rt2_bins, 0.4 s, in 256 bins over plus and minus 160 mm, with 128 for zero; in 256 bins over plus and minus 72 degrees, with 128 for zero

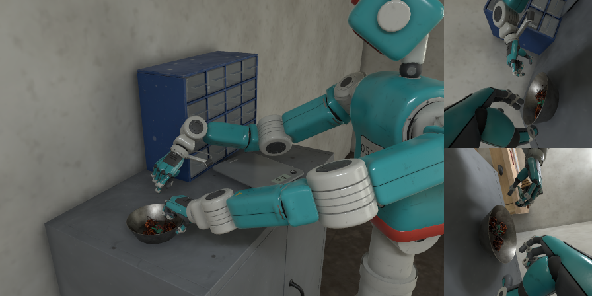R 484 -199 64, 41 0 -91, 49 85 22, 22, tips 10 9 72, 10 53 72, 4 29 49, -6 26 43, -14 25 39. L 472 -62 65, 39 -34 -85, -32 82 -48, 30, tips 10 -11 82, 15 -51 83, 4 -51 83, -7 -27 44, -14 -25 39. Camera 513 593 489, -20 -90 -38, -98 22 -2

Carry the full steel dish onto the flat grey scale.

0 128 128 124 122 124 137 164 128 128 128 128 128 128 128 128 128 128 128 128 128 128 128 135 123 128 130 126 127 133 128 128 128 128 128 128 128 128 128 128 128 128 128 128 128
